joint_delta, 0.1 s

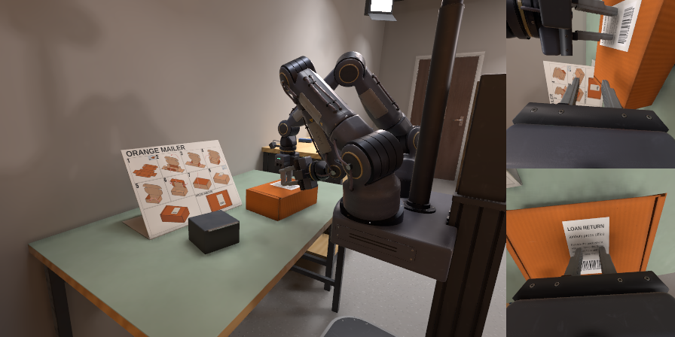R joints -56 61 -51 98 32 48 0, 458 -44 106, 0 -1 -100, -5 -100 1, 30. L joints -27 59 10 145 38 -94 -104, 402 58 155, 94 -5 -34, -34 2 -94, 40. Torso joints 508. Base. Camera -134 883 415, 63 -75 -23, -76 -65 2

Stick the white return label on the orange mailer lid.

R509509508499505490496500 L500498500499500502498500 B500500500
